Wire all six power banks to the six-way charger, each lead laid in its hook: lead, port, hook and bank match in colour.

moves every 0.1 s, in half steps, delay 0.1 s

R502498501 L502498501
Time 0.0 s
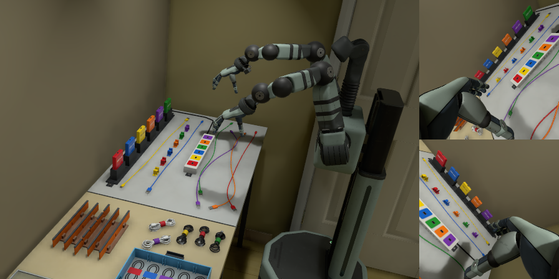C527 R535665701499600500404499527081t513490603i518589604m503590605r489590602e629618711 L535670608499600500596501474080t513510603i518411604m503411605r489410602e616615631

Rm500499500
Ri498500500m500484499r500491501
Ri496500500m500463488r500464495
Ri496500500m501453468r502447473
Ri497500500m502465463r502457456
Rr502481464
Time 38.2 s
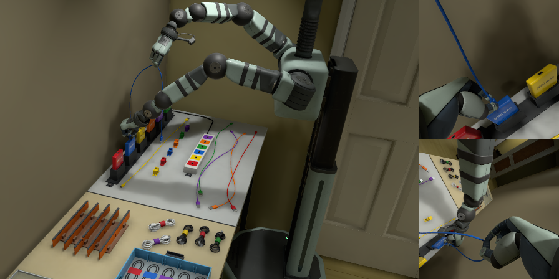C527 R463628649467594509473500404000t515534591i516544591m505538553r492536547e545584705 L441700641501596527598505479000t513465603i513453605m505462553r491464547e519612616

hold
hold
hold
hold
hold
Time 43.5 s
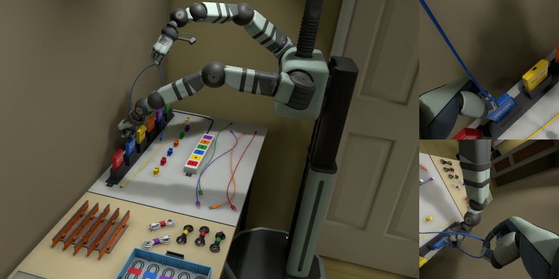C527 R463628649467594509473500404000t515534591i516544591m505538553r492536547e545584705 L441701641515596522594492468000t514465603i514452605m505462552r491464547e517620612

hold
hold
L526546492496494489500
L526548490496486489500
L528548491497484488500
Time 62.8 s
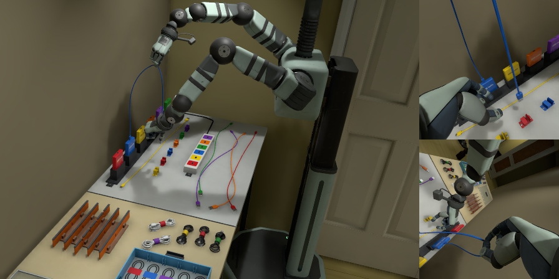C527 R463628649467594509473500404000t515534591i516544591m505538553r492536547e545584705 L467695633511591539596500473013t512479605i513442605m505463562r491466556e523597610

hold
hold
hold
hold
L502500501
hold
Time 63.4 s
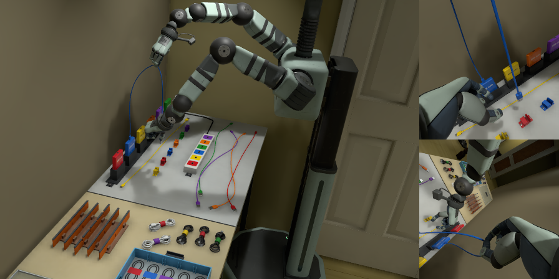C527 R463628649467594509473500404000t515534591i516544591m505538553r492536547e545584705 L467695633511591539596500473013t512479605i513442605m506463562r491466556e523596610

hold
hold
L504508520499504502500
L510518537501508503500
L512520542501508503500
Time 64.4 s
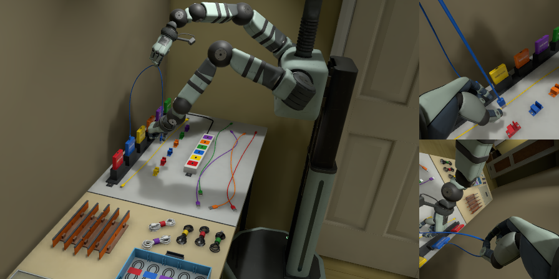C527 R463629649467594509473500404000t515534591i516544591m505538553r492536547e545584705 L469701645512591539594502467013t512479605i513442605m506463562r491466556e522601616

L508504512
L504500506
hold
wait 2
L503498503t500496500i500503500
Lt500495500i500505500
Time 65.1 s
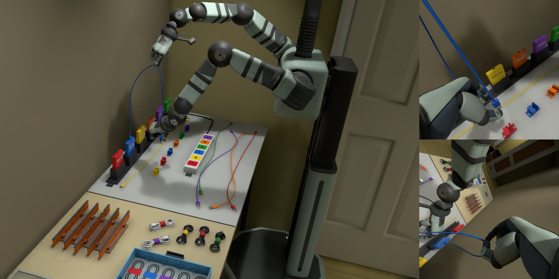C527 R463628649467594509473500404000t515534591i516544591m505538553r492536547e545584705 L470702647512591539594502467013t512479605i513442605m506463562r491466556e522601617

L503498503t500495500i500505500
Lt500495500i500505500
Lt500495500i500505500
Lt500495500i501505500
Lt500495500i501506500
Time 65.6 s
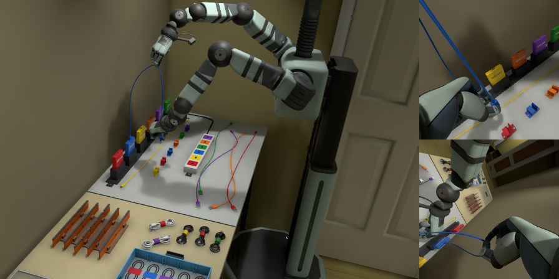C527 R463628649467594509473500404000t515534591i516544591m505538553r492536547e545584705 L470702647512591539594502467002t513471605i513450606m506463562r491466556e522601617

Lt500495500i501506500
Lt500498499i500503499
Lt501494497i501506497m500500499r500500499
Lt501492497i501507497m500500497r500500497
Lt501491497i501508497
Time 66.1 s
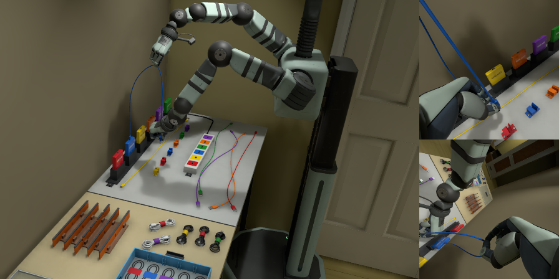C527 R463628649467594509473500404000t515534591i516544591m505538553r492536547e545584705 L470702647512591539594502467000t513469604i514453605m506463562r491466555e522601617

Lm500500497
Lm500500497r500500498
Lr500500498
hold
R505504504 L503498503m500500497r500500498
R510526513498500495500 L512492516500498500500
R514548524497500488500 L522486530499494502500
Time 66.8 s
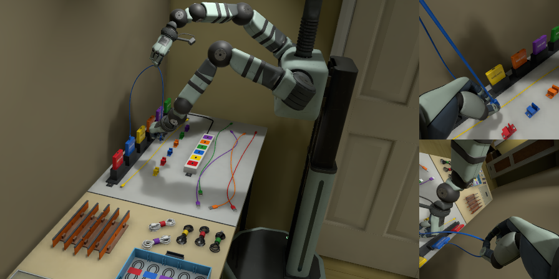C527 R463629649467594509473500404000t515534591i516544591m505538553r492536547e545584705 L470702647512591539594502467000t513468604i513453605m506463557r491466551e522601617

R516560529496500485500e480532530 L528484536499494502500r500499499
R517560530496500485500 L527484538499494502500
R517562530496500485500 L528484536499494502500
R516562527496500485500 L527484534499494502500
R517562525496500485500 L527484534500494500500e514480508
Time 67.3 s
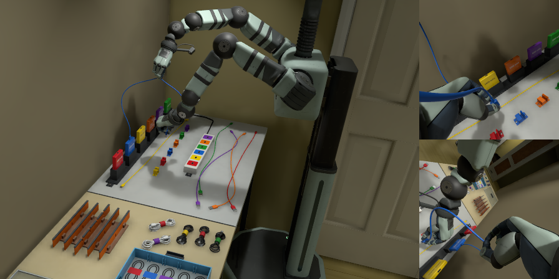C527 R466645656480598506473500404000t515534591i516544591m505538553r492536547e541590714 L477698656509592539596503472000t513468604i513453605m506463555r491465549e527595625

R515560524496500485500 L528484536500494500500e509480495
R515560526496500485500 L527484534499494502500e509482495
R516562527495500487500 L527484534499494502500e510484498
R516562527497500488500 L528484536500494500500e509486500
R515556524497500488500 L525484533501496503500
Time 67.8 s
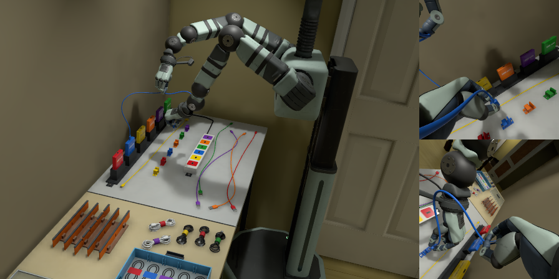C527 R471662663494600501473500404000t515534591i516544591m505538553r492536547e538598722 L483695666505592540598504478000t513468604i513453605m506463555r491465549e531589626

R511534514498500490500 L515490520501498503500
R505510504
L503498499
hold
hold
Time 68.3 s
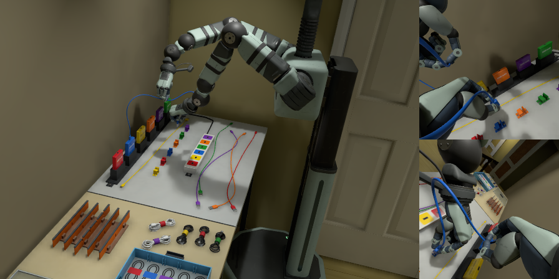C527 R473670666501600500473500404000t515534591i516544591m505538553r492536547e537603724 L486693671504592540598505480000t513468604i513453605m506463555r491465549e533587628

hold
R502498501
R501498498
R501498498
hold
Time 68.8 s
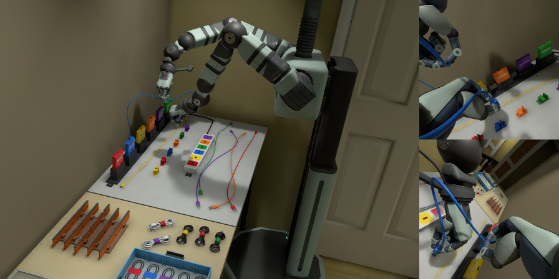C527 R472670666500600500473500404000t515534591i516544591m505538553r492536547e537603724 L486693670504592540598505480000t513468604i513453605m506463555r491465549e532587628

hold
hold
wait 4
L530522487500498500500e481516478
L556546477e474528475
L563550471e476534489
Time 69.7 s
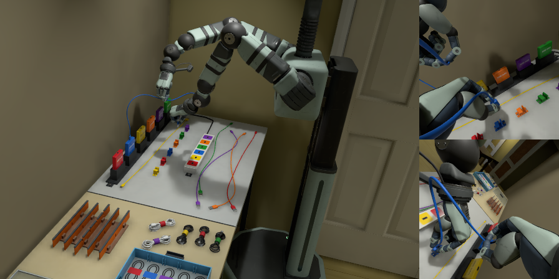C527 R472670666500600500473500404000t515534591i516544591m505538553r492536547e537603723 L489695669504592540598504481000t513468604i513453605m506463555r491465549e531588626

L560548474
L554544478
L550540481
L546534481
L540530483
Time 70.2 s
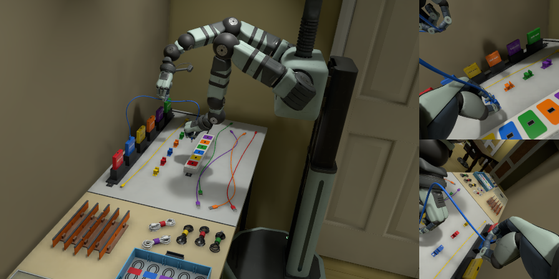C527 R472670666500600500473500404000t515534591i516544591m505538553r492536547e537603723 L504708663503592540598505481000t513468604i513453605m506463555r491465549e526597625

L527520488
L512510492
L505502498
hold
hold
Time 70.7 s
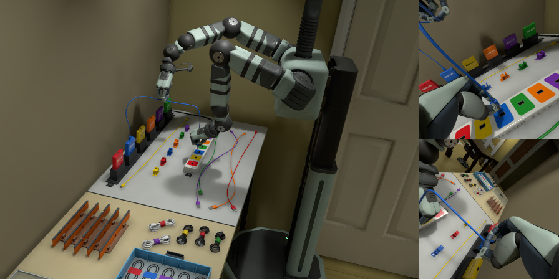C527 R472670666500600500473500404000t515534591i516544591m505538553r492536547e537603723 L510713660503591540598505481000t513468604i513453605m506463555r491465549e524603625

hold
hold
hold
L501500498
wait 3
L506508496498502499500
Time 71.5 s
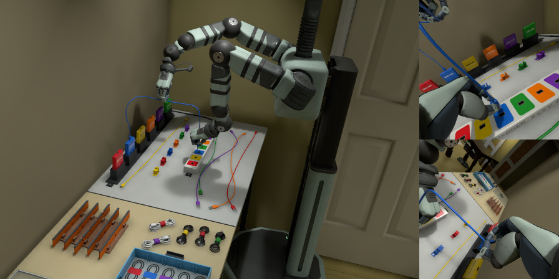C527 R472670666500600500473500404000t515534591i516544591m505538553r492536547e537603723 L510713660503591540598505481000t513468604i513453605m506463555r491465549e524603625

L511516496496502498500
L510514498
L504510500
L503510499
L503508499
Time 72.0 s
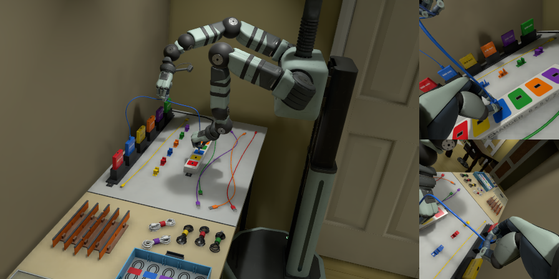C527 R472670666500600500473500404000t515534591i516544591m505538553r492536547e537603723 L511716659505592539598503480000t513468604i513453605m506463555r491465549e523605625

L501504498
hold
hold
hold
L502500501
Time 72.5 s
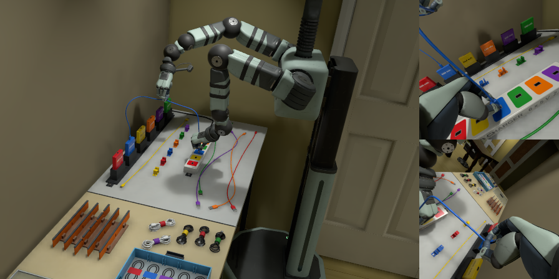C527 R472670666500600500473500404000t515534591i516544591m505538553r492536547e537603723 L511717659505592539598503480000t513468604i513453605m506463555r491465549e522607625

hold
L502500501500502500500
hold
L503500499500500500500
Lt501490497i502510497r500499499
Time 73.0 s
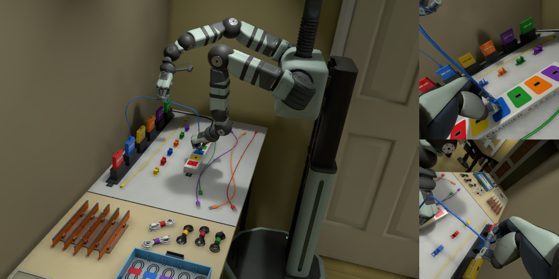C527 R472670666500600500473500404000t515534591i516544591m505538553r492536547e537603723 L511717659505592539598503479000t513468604i513453605m506463555r491465549e522607626

L502502501t502481493i504518492r500499500
Lt503473487i505527485r500499499
L502504501500502500500i506527485m500499499
L502506501500504500500
L503510499500506500500m500499499r500500499
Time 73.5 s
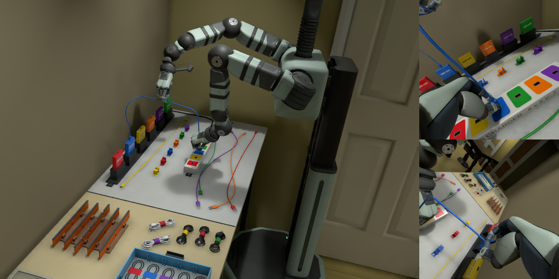C527 R472670666500600500473500404000t515534591i516544591m505538553r492536547e537603723 L511718660505592539598503479000t513467604i514454605m506463554r491464548e522607626

L504512500500506500500m500500499
L504516500500506500500
L503518499500506500500
L503518499498506499500
L503516499498504499500
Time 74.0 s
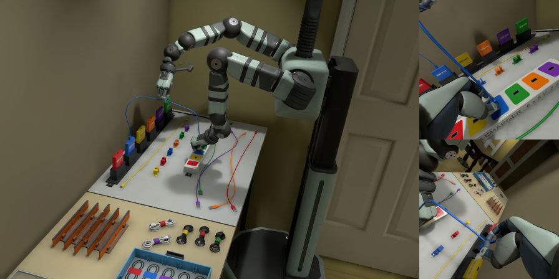C527 R472670666500600500473500404000t515534591i516544591m505538553r492536547e537603723 L511720660507592539597504474000t513467604i514454605m506462553r491464547e522610625

L503516499498504499500
hold
L502510501498494499500
L502502501498486499500
L502500501498488499500
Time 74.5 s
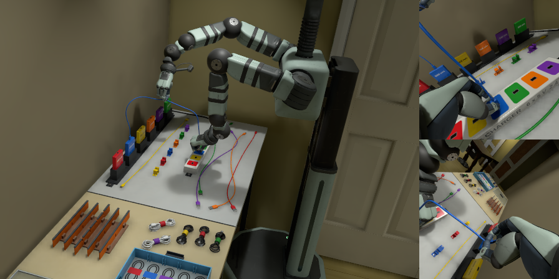C527 R472670666500600500473500404000t515534591i516544591m505538553r492536547e536603723 L511720660507592539597504474000t514467604i514454605m506462553r491464547e522610625

hold
L501502498500498500500
hold
Lt504473486
hold
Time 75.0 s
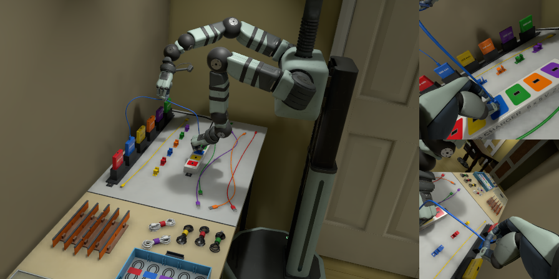C527 R472670666500600500473500404000t515534591i516544591m505538553r492536547e537603723 L511720660505592539598503479000t513467604i514454605m506462553r491464547e522610626

hold
L504498500t502486494i503514494
L506496501t499500500i500501500
Lt500501500i499500500
Lt500501500i498500499
L504496500t500501500i499500499
L504492495i500500499
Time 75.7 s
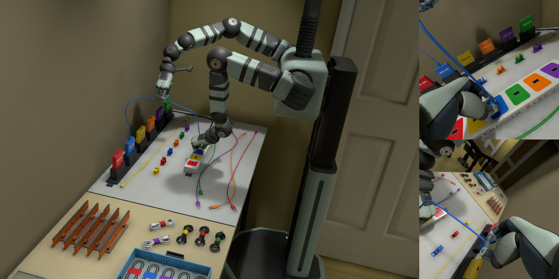C527 R472670666500600500473500404000t515534591i516544591m505538553r492536547e537603723 L511720660505592539598503480000t513469604i514451606m506462553r491464547e522609626

L499480487t500505500i499497499m500500501
L496468479t500508500i499493499m500500503r500501504
L495458478498506504500t500509500i499491499m500500504
L493452482497514507500i500494500m500500504r500501505
L491446485493524510500i500498501m500500503r500501504
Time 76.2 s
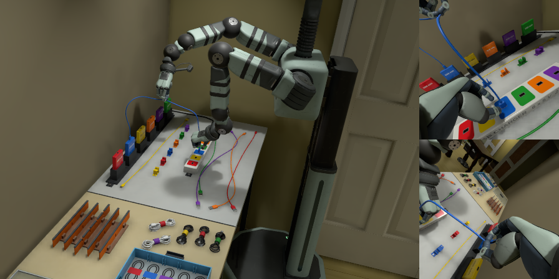C527 R472670666500600500473500404000t515534591i516544591m505538553r492536547e537603724 L511713656505592538597504478010t513476604i513444605m506462556r491465550e523603623

L490442487490530513500m500502504r500501504
L490440487489532515500
L490440487492532514500m499501503
L490440489492534514500
L492440490491534516500
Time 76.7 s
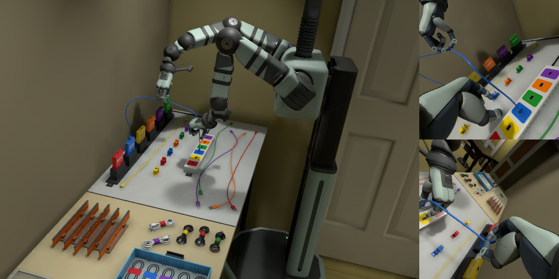C527 R472670666500600500473500404000t515534591i516544591m505538553r492536547e537603723 L508698652502596529587512452013t512479604i513442606m506464561r491466555e528589617

L492440490489532515500m500499501
L492442490490532513500e536456492
L490442489489532515500e535460491
L489444491491532516500e533464491
L488448497492532514500
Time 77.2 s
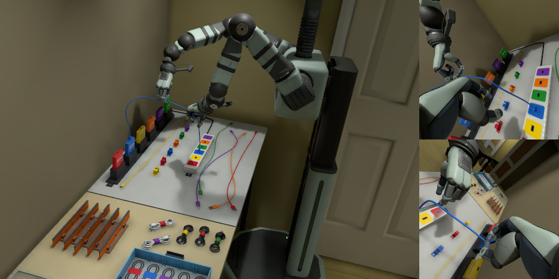C527 R472670666500600500473500404000t515534591i516544591m505538553r492536547e537603723 L504682648496598519566517427014t512479604i513442606m505464562r491466555e538575613

L487454501490532513500
L483458508489532515500
L482464516491532516500
L480470524491532516500
L479474528489532515500
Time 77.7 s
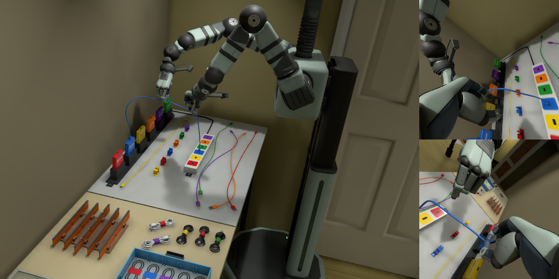C527 R472670666500600500473500404000t515534591i516544591m505538553r492536547e537603723 L499669649487598512538516409014t512479604i513442606m505463562r491466555e545569613

L477476531489532515500
L477480531492532514500
L477490531492532514500
L478500530489532515500
L482512525489532515500
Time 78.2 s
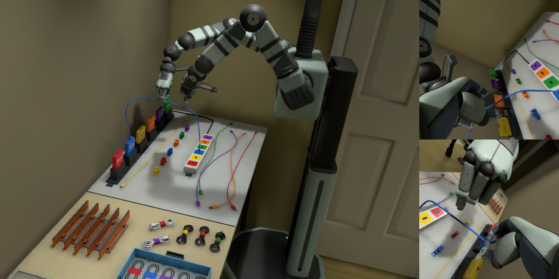C527 R472670666500600500473500404000t515534591i516544591m505538553r492536547e537603723 L492664657477597508506510401014t512479604i513442606m505463562r491466555e545570618

L486522522491532516500
L492524514492526512500
L498522505494518508500
L502514501
L503504499499504502500
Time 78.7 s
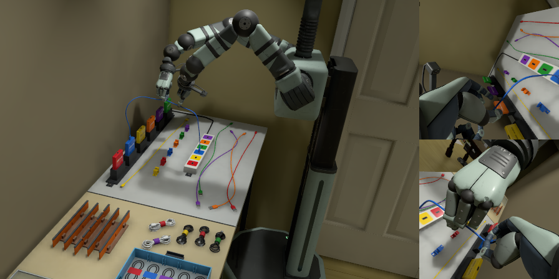C527 R472670666500600500473500404000t515534591i516544591m505538553r492536547e537603723 L488669662467594507480500402014t512479604i513442606m505463562r491466555e540575623

hold
hold
hold
L503504499t500497500i500505500
L503508499t500495500i500506500
L503506499i500506500
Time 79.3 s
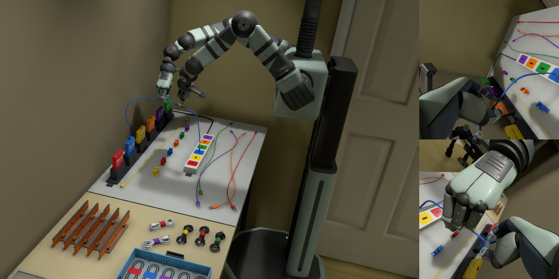C527 R472670666500600500473500404000t515534591i516544591m505538553r492536547e537603723 L488670662467594507478500402013t512479604i513443606m505463562r491466555e540576623

Lt500496500i501507500
Lt500496500i501507500
Lt500496500i501507500
Lt500496500i501507499
Lt500496500i501506499
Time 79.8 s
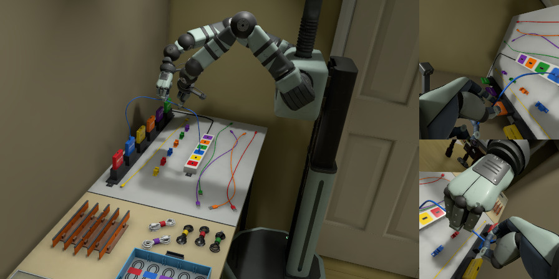C527 R472670666500600500473500404000t515534591i516544591m505538553r492536547e537603723 L488671662467594507478500402001t513472604i514453606m505463562r491466555e539577623

Lt500496500i501506498
Lt500495500
Lt500494500
Lt500494500
Li500502499
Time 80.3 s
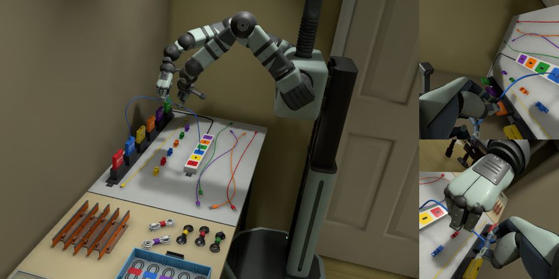C527 R472670666500600500473500404000t515534591i516544591m505538553r492536547e537603723 L488671662467594507478500402000t513468605i514456606m505463562r491466555e539577623

Lt500492497i501507498m500500499
R504504500 L503504499t501488495i502513495m500500497r500500498
R506528501 L508524501500504500500t502486494i503516494
R505552502 L513546501500508500500t501486495m500500497r500500497
R505564502 L510558502500508500500m500500497
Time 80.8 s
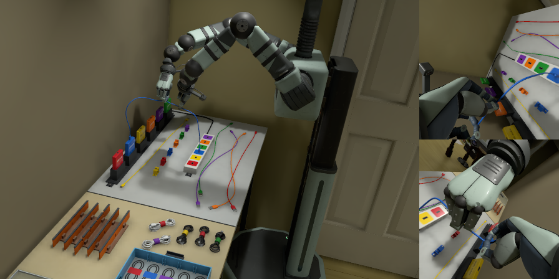C527 R473673666501600500473500404000t515534591i516544591m505538553r492536547e536604724 L489673662467594508477500403000t513465605i514458605m505463560r491466554e538578624

R504566502 L508562501i502512495r500500498
R504564502 L506562501m500500497r500500498
R504564502 L507560499r500500498
R502564501499500502500 L507560499m500500498r500500498
R500564500 L505560498m500500498r500499498
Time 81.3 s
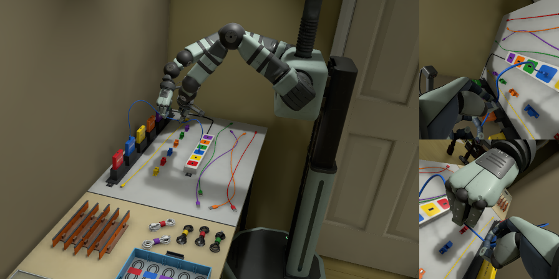C527 R473691667501600500473500404000t515534591i516544591m505538553r492536547e534614724 L490690663467594509473500404000t513465605i515458605m505463556r492466550e531589625

R500564500 L504560500m500500498r500499498
R500564500 L505560498m500499498
R500564500 L505560498r500499499
R502564501 L507560499r500499499
R502560501 L507558499
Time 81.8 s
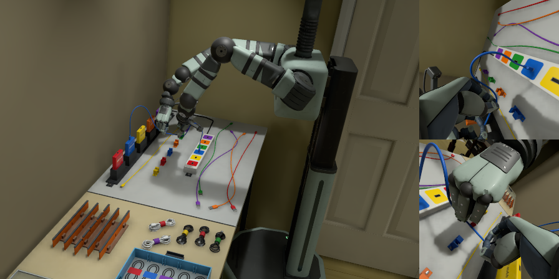C527 R473710666500600500473500404000t515534591i516544591m505538553r492536547e532626720 L490707663467594509473500404000t513465605i515458605m505462553r491465548e524602625

R500554500 L504550500r500499499
R500534500 L504532500
R499514502 L504514500
R501502503 L506504501
hold
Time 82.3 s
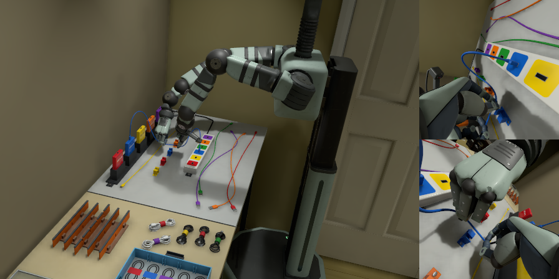C527 R473722666500600500473500404000t515534591i516544591m505538553r492536547e532636717 L490718663467594509473500404000t513465605i515458605m505462553r491464547e521611625

L506498501500502500500
hold
L504498500500500500500
hold
R500498500 L506500501
R503510503500502500500 L507510503
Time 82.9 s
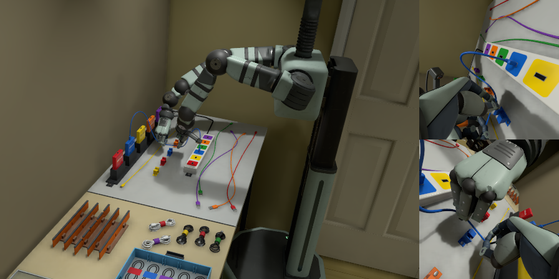C527 R473722667500600500473500404000t515534591i516544591m505538553r492536547e533636717 L490718663467594509473500404000t513465605i515458605m505462553r491463547e521612625

R503520508 L511522505
R501522507 L509524504
R501518503 L508520501
R499516502 L507518499
R499514502 L507516499
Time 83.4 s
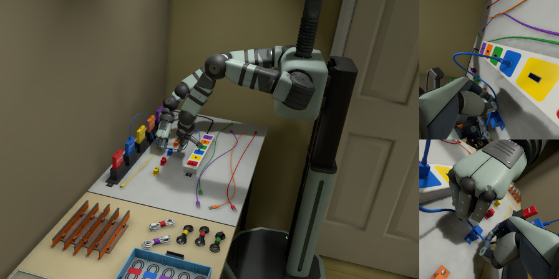C527 R474728667501600500473500404000t515534591i516544591m505538553r492536547e533640715 L490723664467594509473500404000t513465605i515458605m505462553r491463547e521616626

R499508497 L504512495
R497504492 L504506491
R497500488 L504502486
R495496487 L502500486
L504498491
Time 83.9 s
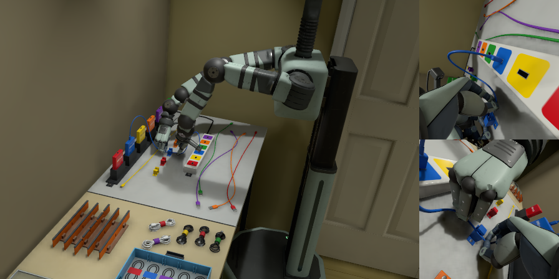C527 R474731665501600500473500404000t515534591i516544591m505538553r492536547e534644712 L490726662467594509473500404000t513465605i515458605m505462553r491463547e520619624

L506498496
hold
hold
R500496504i501494497 L508498501t501488495
R501496507t500500499i500501499m500499502r500499502 L507498503t501496498i500503499m500501502r500501502
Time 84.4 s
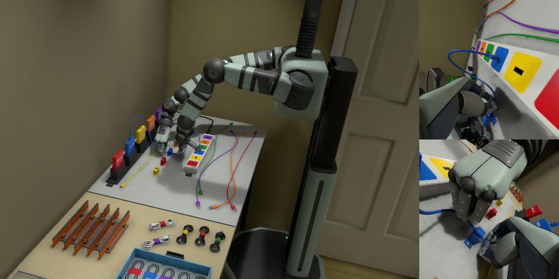C527 R473731664500600500473500404000t515534591i516544591m505538553r492536547e534645711 L490726661466594509473500404000t513465605i515458605m505462553r491463547e520619624

R501496507t499488501i498514501m500498506r500498505 L508498506t500512500i498487501m500500505r500502505
R501496507t497479500i497522500m500499508r500498506 L508498506t500522500i498476501m500501508
R504496506t497480501i497522500m500500504r500498506 L505498504t500523499i498475499m500501507r500502506
R506496507t499487500m500500505r500500504 L502498505m500501503r500501505
Rt500494499i500505499m500500504 L502498505t500507500m500500502
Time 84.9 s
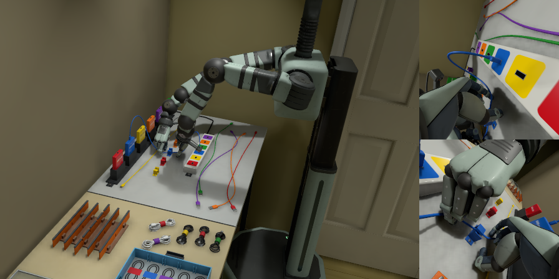C527 R473731666500600500473500404021t513516591i513564592m505537560r492533553e534644712 L491727662467594509473500404020t513483605i513438606m505464560r492466552e520619624

R505498504 L504498506t500502500
R505498504m500501502r500500501 L504498506
R506498507 L504498506i500501500
R506494507
R504488506 L503492503
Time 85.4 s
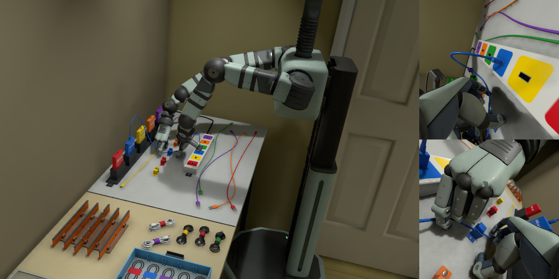C527 R473731667500600500473500404030t513511591i513569591m505537564r492534556e534644713 L491727663467594509473500404030t512490604i512431605m505464562r492466556e520619625

R504478506m500500499 L504482506
R506468507 L505470509
R504450506e496472523 L505454504
R503434503m500499499e497462525 L505440502
R501424503e498448519 L506430501
